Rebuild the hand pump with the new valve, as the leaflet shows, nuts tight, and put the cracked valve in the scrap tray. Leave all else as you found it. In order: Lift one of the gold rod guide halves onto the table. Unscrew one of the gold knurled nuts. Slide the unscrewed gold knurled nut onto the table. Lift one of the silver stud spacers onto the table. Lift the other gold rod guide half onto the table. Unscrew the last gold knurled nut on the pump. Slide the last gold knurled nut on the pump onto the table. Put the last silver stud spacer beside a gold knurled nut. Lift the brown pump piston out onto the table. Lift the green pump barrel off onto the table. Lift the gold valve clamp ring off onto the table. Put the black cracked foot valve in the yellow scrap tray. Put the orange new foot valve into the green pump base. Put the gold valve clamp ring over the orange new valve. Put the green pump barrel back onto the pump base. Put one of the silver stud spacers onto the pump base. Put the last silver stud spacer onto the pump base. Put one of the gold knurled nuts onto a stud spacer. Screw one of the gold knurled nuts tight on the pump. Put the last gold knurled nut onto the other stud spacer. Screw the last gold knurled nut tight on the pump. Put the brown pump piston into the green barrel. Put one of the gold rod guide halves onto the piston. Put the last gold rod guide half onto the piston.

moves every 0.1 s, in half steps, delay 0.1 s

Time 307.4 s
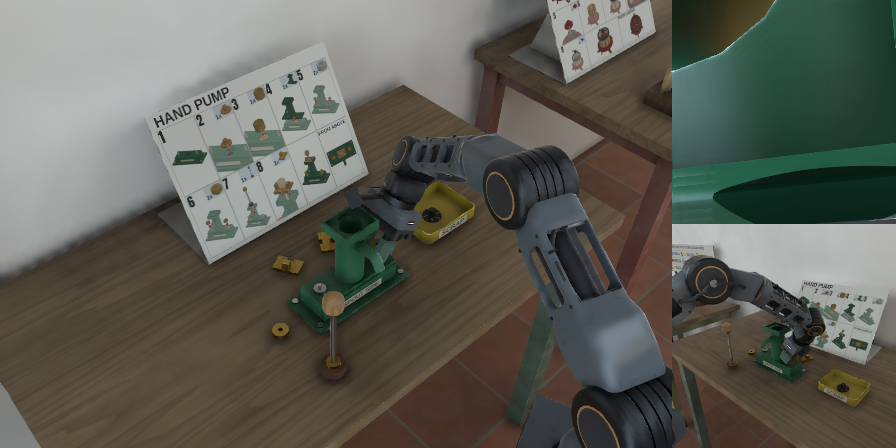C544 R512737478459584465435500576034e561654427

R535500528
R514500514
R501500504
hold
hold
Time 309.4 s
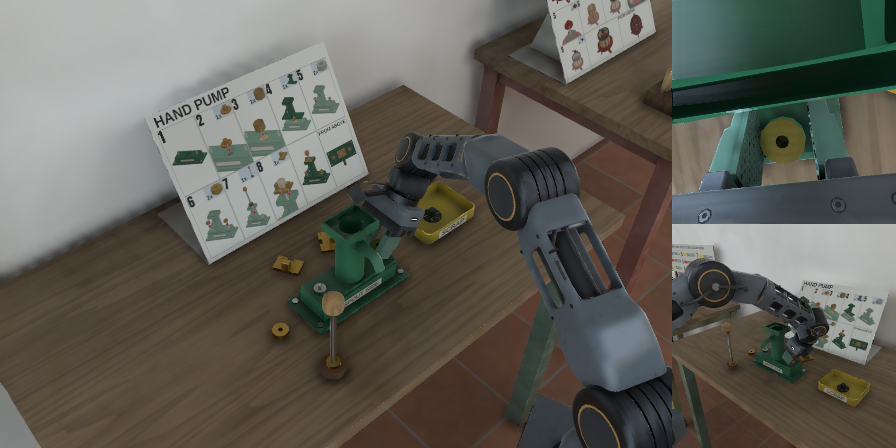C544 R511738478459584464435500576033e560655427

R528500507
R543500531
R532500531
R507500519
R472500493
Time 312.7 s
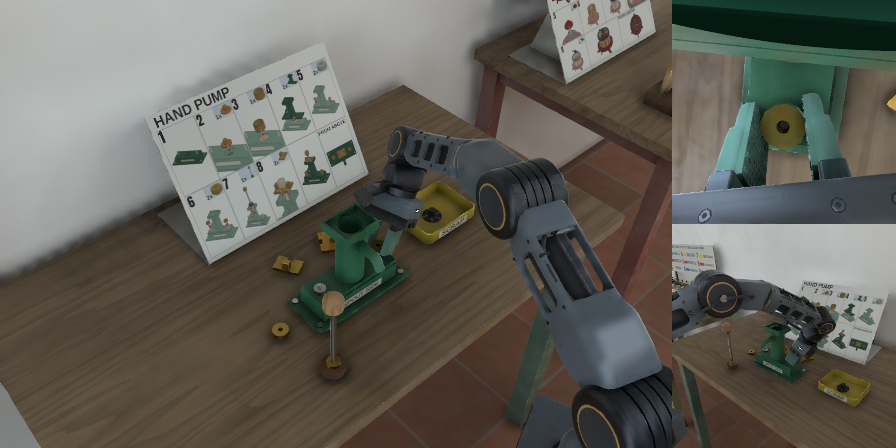C544 R515738481470584455417500556028e559663431

R500500500500516500500
R500502500500532500500
R500502500500540500500
R500502500500542500500
R500502500500542500500
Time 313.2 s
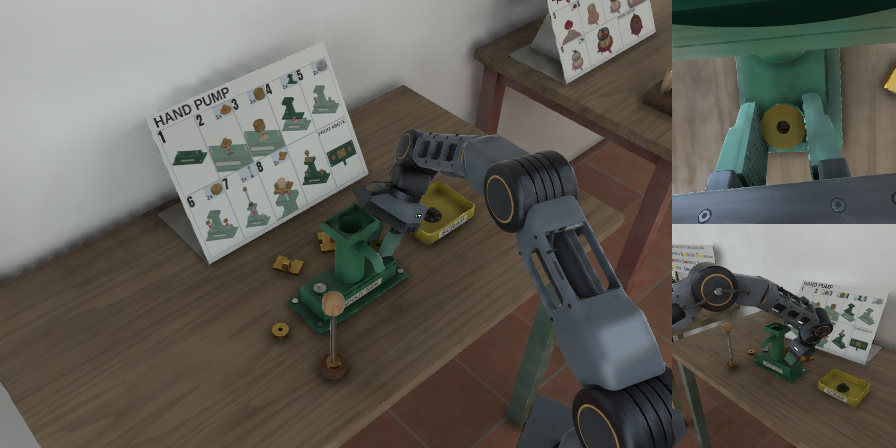C544 R514738481459584464433500574028e561657429

R500500500500544500500
R500500500500544500500
R502500499497540499500
R502500499497528499500
hold
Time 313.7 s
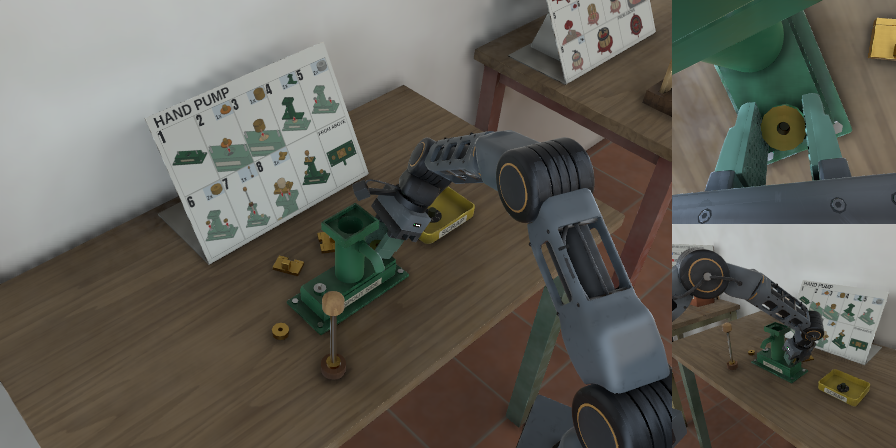C544 R514738481450584478459500591029e563650426

R504500499500506500500
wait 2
R504500499500504500516
R502498499
hold
R502496499
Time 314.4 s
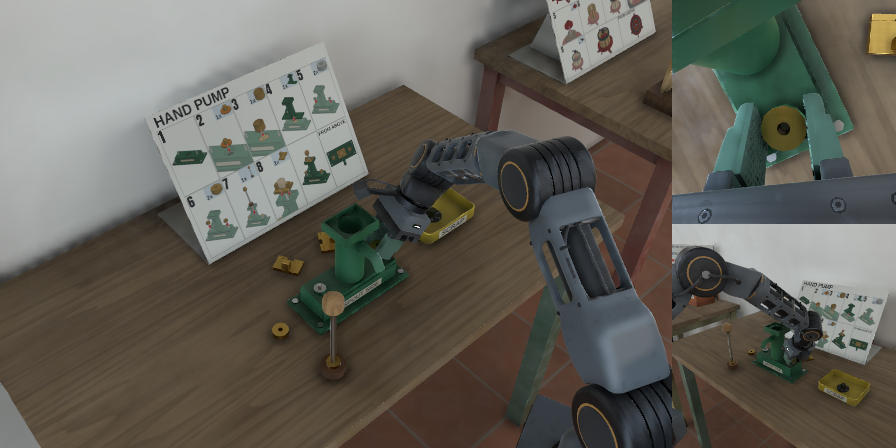C544 R514738481450584479461500592039e564649425

hold
R503494501
R510484505
R519470512500502500500
R511450526500516500500
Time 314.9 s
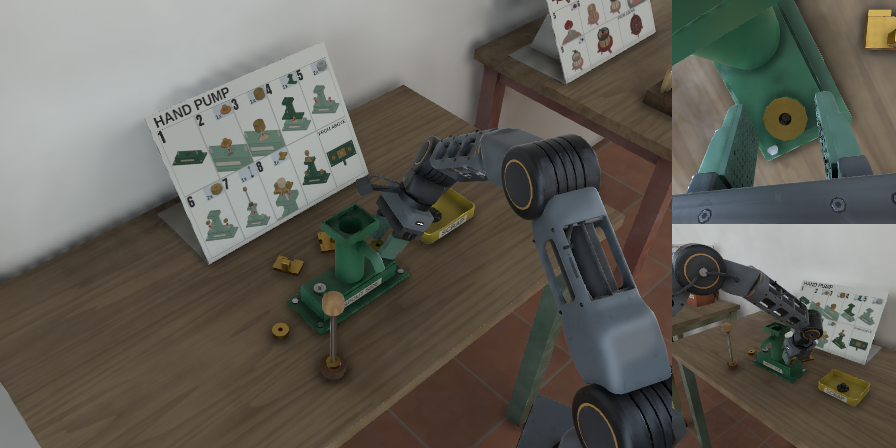C544 R517733483449584480463500593044e565648425

R493434541500536500500
R467420556500558500500
R446412564500576500500
R433418549500586500500
R423428529500590500500
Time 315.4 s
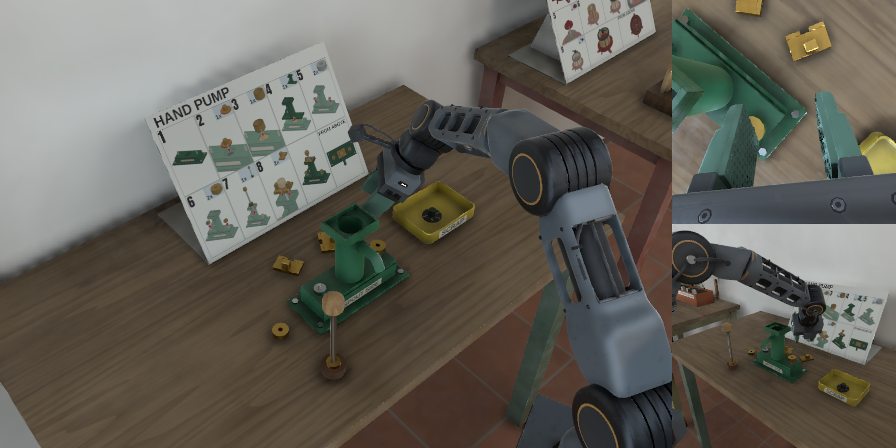C544 R507714495447584508516500599044e564641418

R424450501501582502500
R429470480503570501500
R435484466502562499500
R435492460500560500500
R438502452499556503500
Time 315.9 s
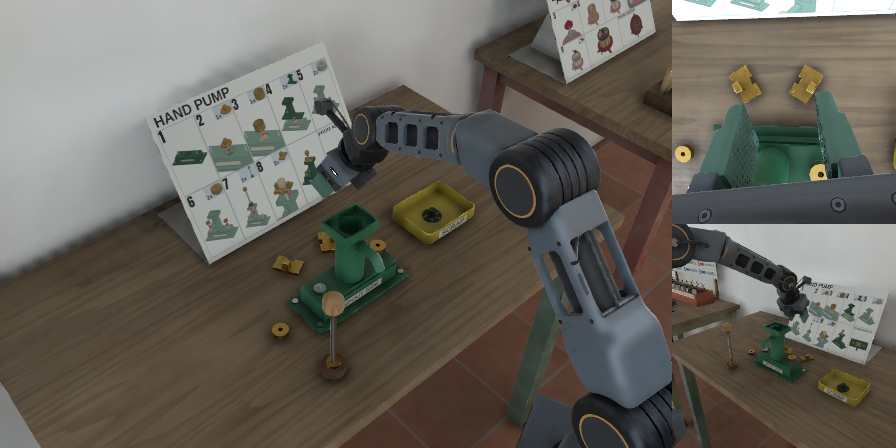C544 R489706490463584539572499569044e554635407

R441508449499556503500
R446516443500558500500
R453528438500562500500
R458538436500566500500
R464552430500572500500
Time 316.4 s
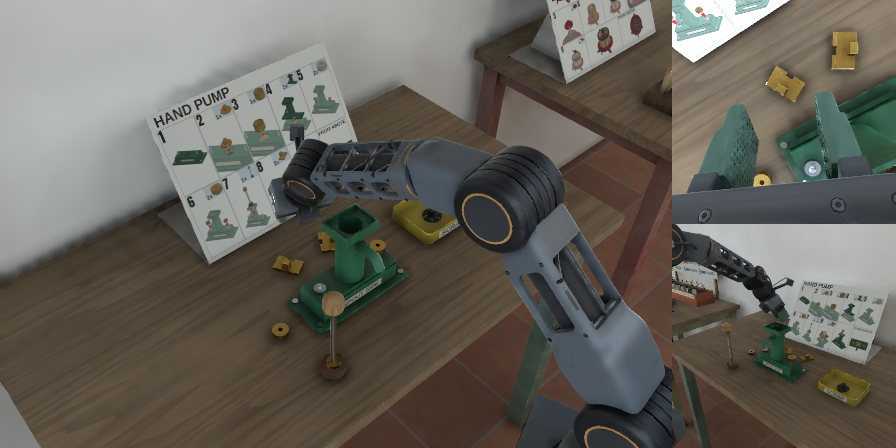C544 R476712475488584553597500523044e542638399

R471572419500580500500
R479586412500584500500
R488592411501584502500
R491592414501580502500
R492590418500576500500
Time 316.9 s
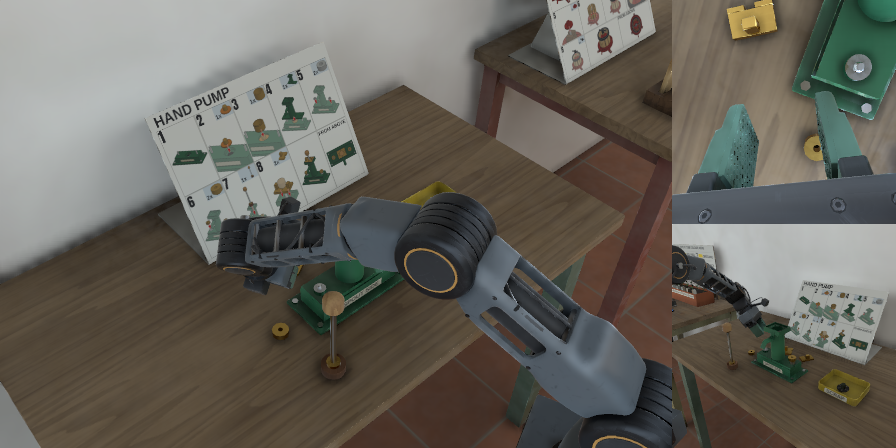C544 R471733453526584548588500452044e525654395

R492574431498564501500
R493554450498546501500
R497528473500526500500
R500512489
R499502498
